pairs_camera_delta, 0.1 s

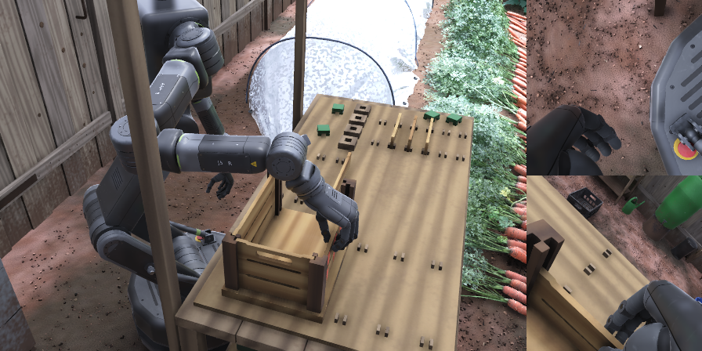R 146 127 1051, -2 81 58, 98 12 -14, 6, tips 15 34 125, 22 56 126, 4 54 125, -12 51 122, -27 51 109. L -199 71 2099, -60 75 26, -73 -39 -57, 42, tips 15 -18 125, 21 -75 125, 4 -75 125, -12 -76 122, -27 -78 109. Base. Camera 1672, -1 -82 -57

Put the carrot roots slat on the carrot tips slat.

R: position x=+0 y=+0 z=+0 grip=+4 thumb thumb_x=+0 thumb_y=-2 thumb_z=+0 index index_x=+0 index_y=+3 index_z=+0 middle middle_x=+0 middle_y=+4 middle_z=+0 ring ring_x=+0 ring_y=+3 ring_z=+0 little little_x=+0 little_y=+4 little_z=+0 | L: position x=+0 y=+0 z=+0 rotation rx=+0.0 ry=-0.1 rz=+0.1 grip=-1 thumb thumb_x=+0 thumb_y=+0 thumb_z=-1 index index_x=+0 index_y=+0 index_z=+0 middle middle_x=+0 middle_y=+0 middle_z=+0 ring ring_x=+0 ring_y=+0 ring_z=+0 little little_x=+0 little_y=+0 little_z=+0 | base forward=+0 left=+0 turn_left=+0.0
